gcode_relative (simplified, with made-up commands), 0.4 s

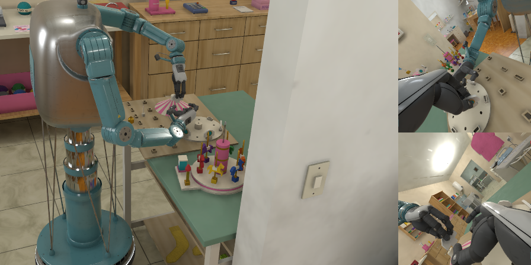R 450 -16 131, 1 100 9, 100 -2 2, 36, tips 15 12 112, 15 82 113, 6 43 74. L 449 41 153, -2 -2 -100, -2 100 -1, 1, tips 15 -38 124, 21 -53 126, 4 -55 125. Base. Camera -237 -1786 1084, 35 79 -50, 93 -37 7

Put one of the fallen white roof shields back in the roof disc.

T1 G91 G1 X0.0 Y-7.5 Z-0.7
T2 G91 G1 X0.0 Y0.0 Z0.0 A0.0 B0.0 C0.0 S0.0
